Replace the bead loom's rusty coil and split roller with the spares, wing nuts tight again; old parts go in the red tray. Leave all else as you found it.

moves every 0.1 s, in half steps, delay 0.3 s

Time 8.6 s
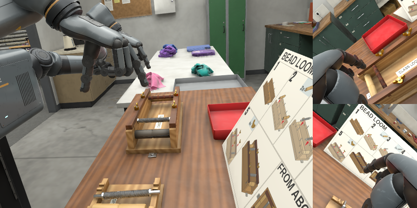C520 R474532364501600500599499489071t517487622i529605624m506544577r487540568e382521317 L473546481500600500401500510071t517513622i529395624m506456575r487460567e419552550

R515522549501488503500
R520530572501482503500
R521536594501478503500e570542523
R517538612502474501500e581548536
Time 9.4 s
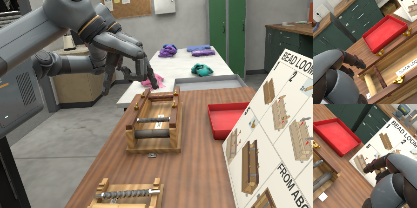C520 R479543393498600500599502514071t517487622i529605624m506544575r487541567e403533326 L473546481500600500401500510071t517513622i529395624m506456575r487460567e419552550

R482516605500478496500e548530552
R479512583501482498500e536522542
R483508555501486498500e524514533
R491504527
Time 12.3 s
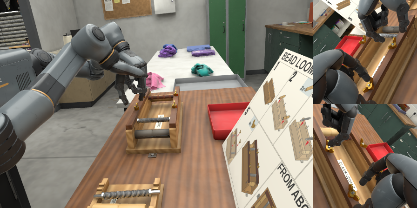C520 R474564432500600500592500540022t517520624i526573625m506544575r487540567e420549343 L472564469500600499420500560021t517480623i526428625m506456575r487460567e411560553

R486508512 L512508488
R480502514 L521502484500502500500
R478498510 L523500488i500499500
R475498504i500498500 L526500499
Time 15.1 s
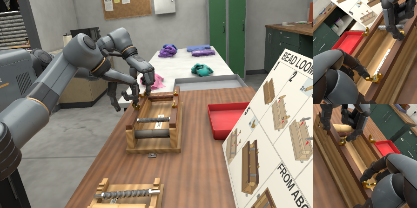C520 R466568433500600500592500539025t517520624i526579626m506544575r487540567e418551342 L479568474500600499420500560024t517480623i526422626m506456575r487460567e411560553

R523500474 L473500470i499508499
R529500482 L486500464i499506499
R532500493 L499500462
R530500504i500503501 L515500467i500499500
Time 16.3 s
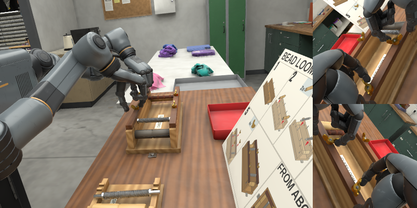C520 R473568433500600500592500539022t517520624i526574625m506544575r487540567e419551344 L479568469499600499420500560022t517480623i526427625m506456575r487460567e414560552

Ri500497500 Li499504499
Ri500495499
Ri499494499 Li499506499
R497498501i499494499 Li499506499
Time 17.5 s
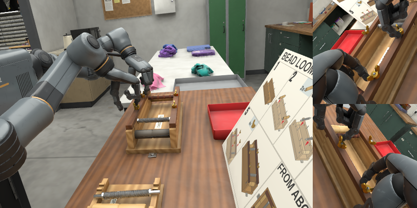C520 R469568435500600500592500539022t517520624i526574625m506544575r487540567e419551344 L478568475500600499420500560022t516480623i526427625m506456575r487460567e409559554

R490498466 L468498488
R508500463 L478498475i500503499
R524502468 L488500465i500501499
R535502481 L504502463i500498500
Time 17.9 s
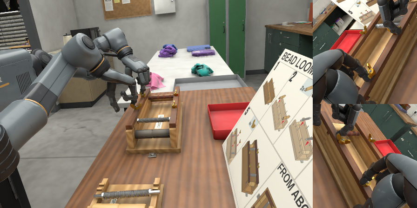C520 R466567432500600500592500539022t517520624i526573625m506544575r487540567e417552341 L474568476500600499420500560021t516480623i526429625m506456575r487460567e406559556

R538502499i500502500 L517502468i500496500
R534502518i500504500 L527502479i500494501
R524502530i501506501 L533502492i500493501
R506502536i501508501 L533502508
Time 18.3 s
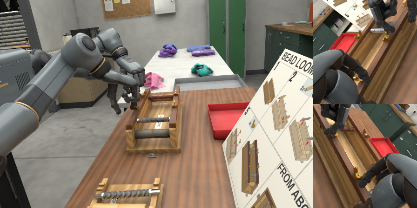C520 R470567426500600500592500539019t517520624i525566624m506544575r487540567e415552339 L472568469500600499420500560019t517480623i525434624m506456575r487460567e411559553

R490502536i501509501 L528500519
R474500529i501507501e508496510 L517498526
R463498515 L505498531
R462498498 L491498532
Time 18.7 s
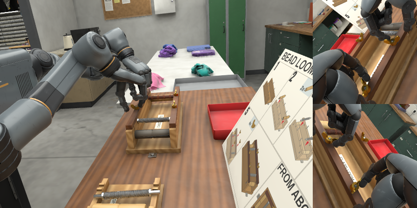C520 R474567431500600500592500539020t517520624i526569624m506544575r487540567e419551343 L478568467499600500420500560022t517480623i526427625m506456575r487460567e414559551

R469500482i500498500 L480498525
R482500471i500497500 L473500514
R495500465 L469500505
R512500468 L470500492
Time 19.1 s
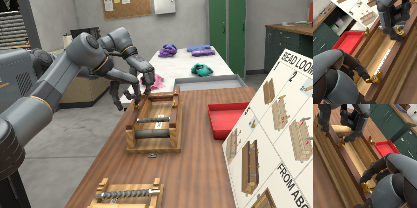C520 R467567434500600500592500539024t517520624i526576625m506544575r487540567e418551342 L479568475500600499420500560022t517480623i526427625m506456575r487460567e409559555

R524500475 L475500480
R532500489 L488500474
R535500504 L498502468
R528500519 L510500471
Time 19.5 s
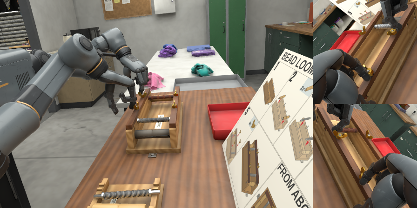C520 R467568427500600500592500539022t517520624i526573625m506544575r487540567e414552337 L472568474500600499420501560022t517480623i526427625m506456575r487460567e406559556

R519500530 L520500477
R503500534 L526500488
R488500532 L532500498
R475498522 L528498512
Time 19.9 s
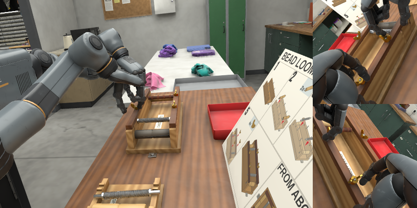C520 R474568429500600500592500539022t517520624i526573625m506544575r487540567e418551342 L473568468500600500420500560022t517480623i526427625m506456575r487460567e412559553

R469498509 L521498519
R477500503 L510500515
hold
hold
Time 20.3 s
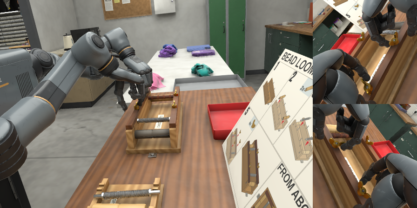C520 R471567435500600500592500539022t517520624i526573625m506544575r487540567e420551344 L478568468499600499420500560022t517480623i526427625m506456575r487460567e414558552

hold
R510500503t500502500i500497500 L505500499
R519500507t500506499i499493498m500500498r500500499 L508500495t501496500i500503500m500500499r500500499
R525500505t500505500i499495500m500500499r500500499 L510500494t500498500i500501500m500500499r500500499
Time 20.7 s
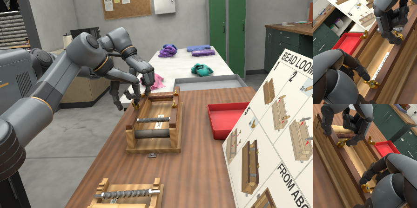C520 R469568435500600500592500539022t517520624i526573625m506544575r487540567e419552344 L480568470500600499420500560022t517480623i526427625m506456575r487460567e413558552

R526500499i500496499 L510500494t500495500i500504500m500501500r500501500
R525500494t500500501i500500501m500500501r500500501 L507500492i500504500m500500501r500500501
R521500489t500504500i500496500 L504500493
R516500484t500505500 L505500496t500497500i500504500
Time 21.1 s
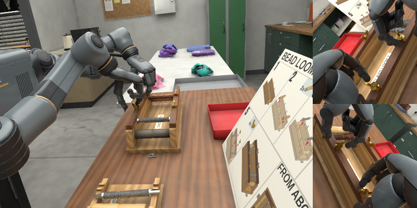C520 R472568436500600500592500539015t517524623i525568624m506544574r487540566e421551346 L481568469500600499420500560019t517478623i526428625m506456574r487460566e415558551

R513500482t500504499 L505500496i500504500
R506500490t501507498i500494498m500500498r500500498 Lt500497500i500504500
R502500497t500501500i500499500m500500501r500500499 Lt500497500i500503500
Rt500505499i499496499m500500499r500500499 Lt500499500m500500499r500500499
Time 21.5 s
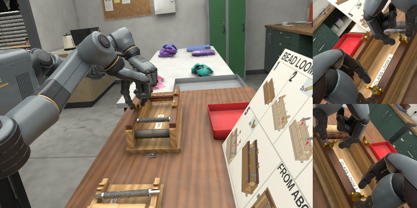C520 R477568434500600500592500539010t517528624i525564625m506544575r487540567e421551345 L483568468500600499420500560013t517474623i525433625m506456575r487460567e416559550

Rt500501501i500499501m500500501r500500501 Lt501495499i500506499m500500497r500500497
Rt500502501i500498501 Lt500497500i500504500m500500499r500500499
Rt500502501i500498501 Li500503501m500500501r500500501
Rt500504500i500495500 Lt500498501i500503501
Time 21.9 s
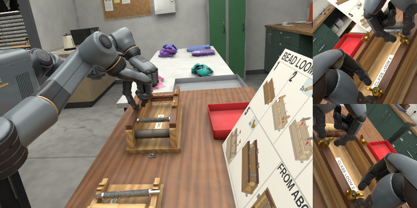C520 R478568433500600500592500539003t517533623i525560624m506544574r487540566e420551345 L483568468500600499420500560008t517471623i525437625m506456575r487460567e416559550

Rt500505500i500494500 Lt500497500i500505500
Rt500505500i500494500 Lt500496500i500507499
Rt500505500i500495500 Lt500496500i500506500
Rt500502499i500496499 Lt500496500i500504500
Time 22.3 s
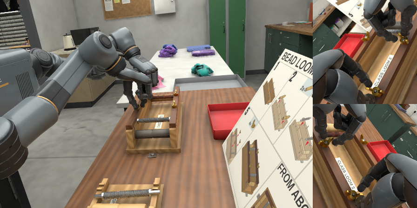C520 R478568433500600500592500539000t517536624i524557625m506544575r487540567e420551345 L483568468500600499420500560002t517467624i524442625m506456575r487460567e416559550

Rt501507497i500492496m500500498r500500498 Lt500496500
Rt501512495i499488494m500500497r500500497 Lt500498499i500505498
Rt502513495i499487494m500500497r500500497 Lt501493498i499509497m500500498r500500498
Rm500500497r500500497 L500500500t502488496i499512495m500500497r500500497
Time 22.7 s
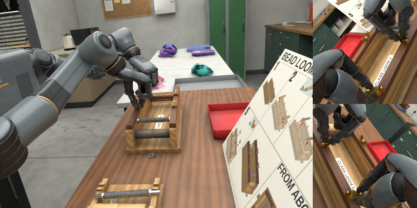C520 R478568433500600500592500539000t517538624i524553626m506544575r487540567e420551345 L483568468500600499420500560000t517464624i524447626m506456575r487460567e416559550

R500496500m500500497r500500497 L500496500i499510496m500500497r500500497
R500490500m500500497r500500497 L500490500t501490496i499509496m500500497r500500497
R500484500m500500497r500500497 L500484500t501495499i499506498m500500497r500500497
R498478499 L499478502m500500497r500500497
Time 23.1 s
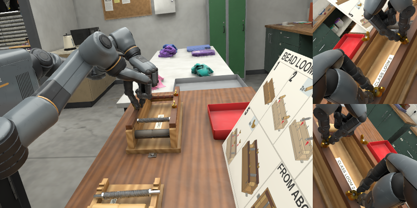C520 R478568433500600500592500539000t516540623i524553625m506544571r487540563e420551345 L483568468500600499420500560000t516463623i524450625m506456573r487460565e417558550

R498470499m500500497r500501497 L499470502m500500497r500500497
R500464500 L500464500t502495498m500500497r500499498
R500472500m500500497e506480501 L500472500
R500486500m500501498r500501499
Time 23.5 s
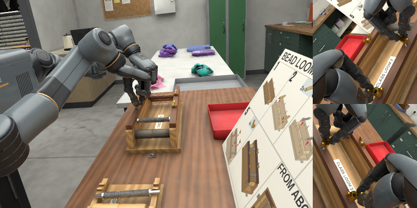C520 R478564432500600500592500539000t516540623i524553625m506544567r487540559e421549345 L483564468500600499420500560000t516463624i524449625m506456569r487460561e418557549

L500496500
L500498500
hold
R499500486 L503500514
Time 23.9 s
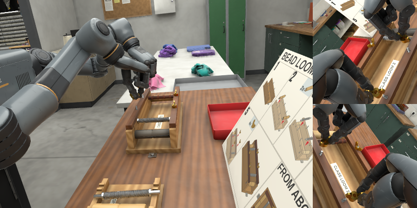C520 R478559433500600500592500539000t516540623i524553625m506544564r487542557e422546346 L483560468500600499420500560000t516464623i524450625m506456567r487459559e419555549

R498500460 L510500538
R498498436503500499500 L513498561
R497498419 L516498575
R496498409503500499500 L519498586499500502500
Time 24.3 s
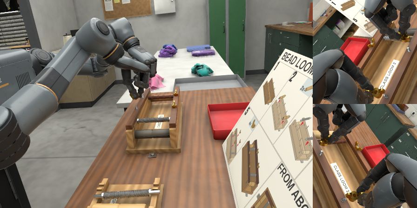C520 R478559430500600500592500539000t516540623i524553625m506545564r487542557e420547343 L484560470500600499420500560000t516464623i524450625m506456566r487459559e417555550

R497498403503500499500t504511496r500501500 L522498592t502493498m500500499r500499499
R497498403503500499500 L523498595t503491498i500507498
R498498401503500499500 L522498597t503490497i500508497m500499498r500499498
R497514407503500499500 L520514588500500500500t503489497i499510496
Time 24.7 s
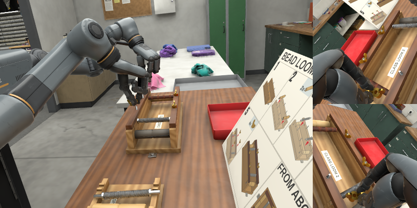C520 R477559412501600502592498539000t516540623i524553625m506545564r487542557e407548330 L487559488499600498420500560000t516464623i524450625m506456566r487459559e409554556

R498540422503500499500 L517538573499500502500t503489496i499512495
R499566446 L513564552t503488496i499513495m500500499
R500584477503500499500 L507582523r500500499
R499588495 L501586505500500500500t503490497i499511496
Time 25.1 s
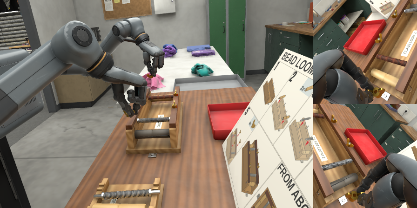C520 R477561391502600504592496539000t516540623i524553625m506545564r486543557e391548320 L492561508499600498420501560000t516463623i524450625m506455564r486457557e402555560

R500582500 L500580500t503493498i500506497
R500568500501500498500 L500566500t503494498i500504498m500500501r500500501
R498556499 L500554500
R498542499 L498542499t502495499i499506498r500500502
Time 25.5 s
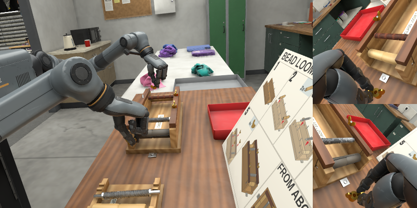C520 R477579386502600506592495539000t516540623i524553625m506545564r486543557e384555319 L493579513498600497420500560000t516463623i524450625m506455564r486457556e397562559

R500530500t505511496i499487494e493508500 L498528499m500501501
R499518502t502505498i499493497e497498498 L500516500t501498500i500504499r500501500
Rt499500500i500500501e498500499 L500508500t500499500i500499500m500500499r500500499
Rt500499500i500501500 Lt500500499m500499499
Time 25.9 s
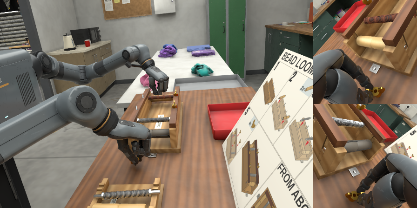C520 R477590386503600507592495539000t516540623i524553625m506545564r486543557e382559320 L493590513498600497420500560000t517463623i524448625m506455565r487457558e394566559

Rt500499500i500501499 L498500499499500502500t500501499i500498499
Rt501497500i500502499 L500500500t500502500i500498500
R500502500t501497500 Lt500503500i500497500
Rt501489501i501511499m500499504r500499504 Lt501509500i501489500m500501504r500501503
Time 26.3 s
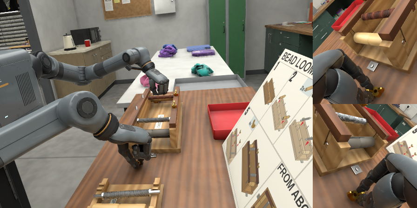C520 R477591386503600507592494539000t515539623i524554626m506545564r486543557e382559320 L493592513498600497420500560000t516463623i524447625m506455564r486458557e394566559

Rt501485501i501512499m500500506r500499505 Li501489500m500500506r500502506
Rt502484501i501508500m500500506r500499505 Lt501505501m500500506r500502506
Rt501486501m500500506r500499505 Lm500500506r500501505
Rt501490501m500499505r500499504 Lr500500504
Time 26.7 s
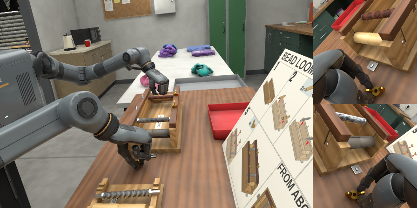C520 R477591386503600507592494539002t516535622i525561624m506544566r487542559e382559320 L493592513498600497420500560005t517470623i525440625m506456566r487458559e394566559

Rt500493501i500499500r500499503 Lm500501503
Rr500499502
Rt499497501m500500501
Rt499498501
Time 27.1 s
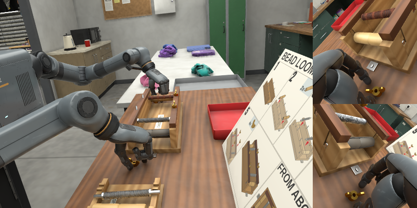C520 R477591386503600507592494539016t518523623i525566625m506544573r487541565e382559320 L493592513498600497420500560011t517473624i525435625m506456573r487460565e394566559

Rt499499501
Rt499499501
Rt499500500
Rt499500500
Rt498501500 L501500498
hold
Rt498502500
hold
Rt499503500
R503502499t499499500i501504500 L502496497t500502500i500498500
R508478507t499495499i501507500 L504474489t500508500i501493500
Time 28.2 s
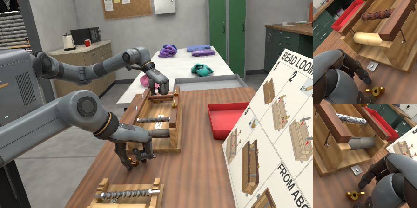C520 R477591387503600507592495539015t517523624i525566625m506544575r487540566e382558320 L493591513498600497420500560010t517473624i525435625m506456574r487460567e395566559

R513448517t499493499 L508450479
R518424525497500501500t500497500 L507428472501500498500
R521414531t501500500 L508418467
R525414540497500501500 L511416458
R531418549497500501500 L515420448
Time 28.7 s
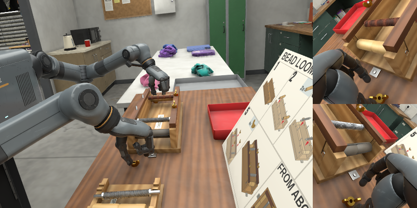C520 R479584389503600506592495539023t516519623i526572625m506544575r487540566e388556321 L494584509498600497420500560020t517479624i526428625m506456574r487460567e399563558

R541434560496500502500 L518436434503500499500
R546450571 L522452420
R551470579497500501500 L526472413
R553486583497500501500 L525486408
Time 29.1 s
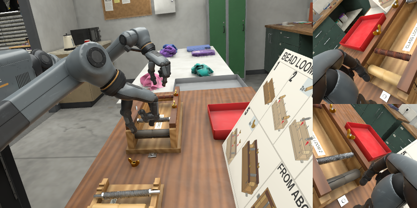C520 R485565398502600504592497539022t517519623i526572625m506544575r487540566e405551329 L497566499499600498420500560022t517480624i526428625m506456574r487460567e411557554

R552496580496500500500 L524496409499500497500
R550500576 L522500416
R541500564498500499500 L519500430501500498500
R531502549 L514498445
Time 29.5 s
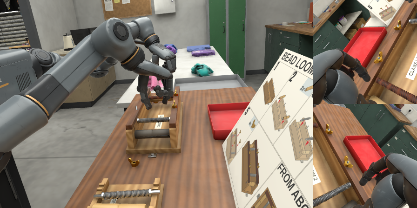C520 R495560414500600502592499539022t517519623i526572625m506544575r487540566e418548341 L502560482498600499420499560022t517480624i526428625m506456574r487460567e422555547

R517502526 L507498469
R505500508
R500498500 L498500499
hold
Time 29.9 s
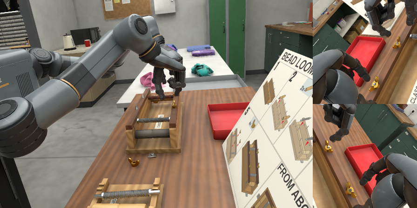C520 R504560428499600500592501539022t517519623i526572625m506544575r487540566e427545354 L506560466499600500420499560022t517480624i526428625m506456574r487460567e431554537

hold
hold
hold
R499500497
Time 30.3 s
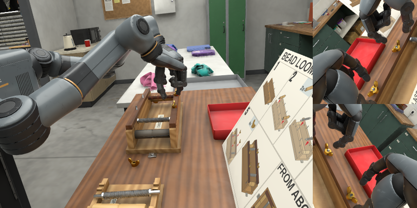C520 R505560429500600500592500539022t517519623i526572625m506544575r487540566e428545355 L507560465500600500420500560022t517480624i526428625m506456574r487460567e431554536

hold
hold
hold
R500512500 L489510503
R501524498 L478520506
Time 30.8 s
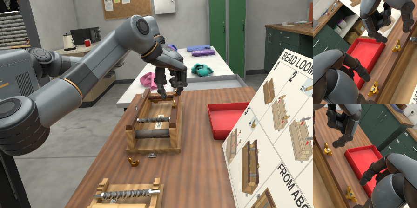C520 R505560429500600500592500539022t517519623i526572625m506544575r487540566e428545355 L507560465500600499420500560022t517480624i526428625m506456574r487460567e431554536

R500528500e498506496 L477524507
R500526500 L483526506
R500524500498500499500 L489524503
R497522501 L497522498501500498500
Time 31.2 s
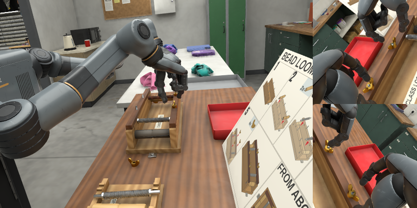C520 R505564429500600500592500539022t517519623i526572625m506544575r487540566e427547354 L503564466500600500420500560022t517480624i526428625m506456574r487460567e428557539

R490512508 L508514491
R483504513 L516504484
R479500511 L522498487
R477500507 L523500493i500497500
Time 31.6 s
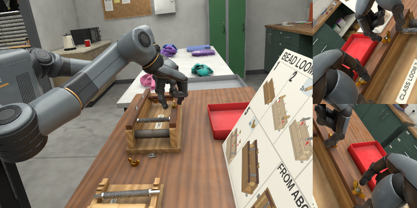C520 R504568429500600500592500539022t517519623i526572625m506544575r487540566e426549354 L503569466500600500420500560022t517480624i526428625m506456574r487460567e427559539

R474500501 L527500502
R474500494 L529500515i501495501
R479500485i500496500 L521500524
R485500475i499494500 L511498532i500497500
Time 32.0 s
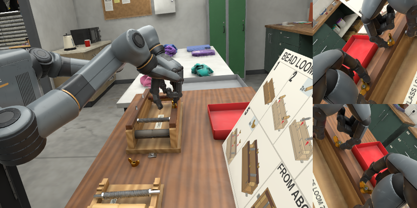C520 R499568431500600500592500539024t517519623i526576625m506544575r487540566e425550353 L508569464500600500420500560021t517481624i526430625m506456574r487460567e430558536

R494498471 L497498533
R507498469i499493499 L484500530
R516500472 L474500520i500504500
R525500478 L468500507i500506500
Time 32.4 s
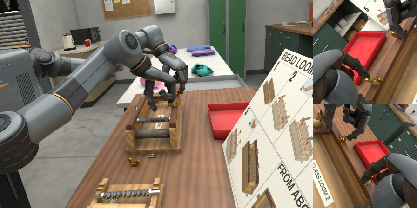C520 R496568427500600500592500540023t517520623i526574625m506544575r487540566e423551348 L510568470500600500420500560025t517481624i526423625m506456574r487460567e429557538

R530500488 L467500492i499507500
R532500498i500502500 L472502481i499508499
R528502507i500504501 L483500469
R524502514i501506501 L495502462i500504499
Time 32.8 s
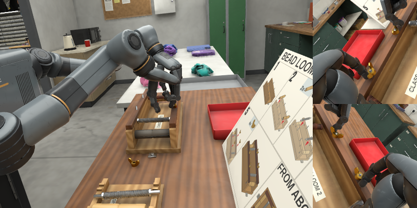C520 R500568423500600500592500540019t517520623i525567624m506544575r487540566e423550348 L504568472501600500420501559024t517481624i526424626m506456574r487460567e425558542

R515502523i501508501 L508502463i500500499
R504502528i501508501 L520502470i500498500
R494500529 L530502485i501495501
R485500526i500504501 L533500499i501493502
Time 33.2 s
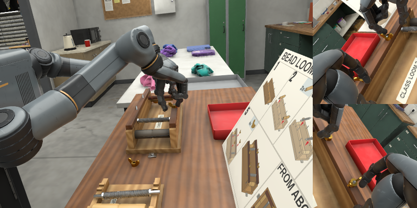C520 R505568426500600499592500539021t517520623i526570624m506544575r487540566e426549353 L503568465501600500420501560019t517481624i525434623m506456574r487460567e427559539

R477500519 L530500513i501492502
R472500511 L524500526i501494501
R472498500i500498499 L513498533i501495501
R474498489i500496499 L497498536i500498500
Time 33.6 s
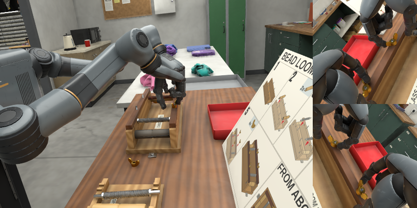C520 R503568430500600499592500539024t517520623i526576626m506544575r487540566e426549354 L508568464500600500420500560021t517481624i526430625m506456574r487460567e430558536

R479500481i500494499e487498476 L483498529
R485498475i499493499 L473500521i500503500
R497498470i499492499 L467500508i500505499
R508498467i499492499 L466498494i499507499
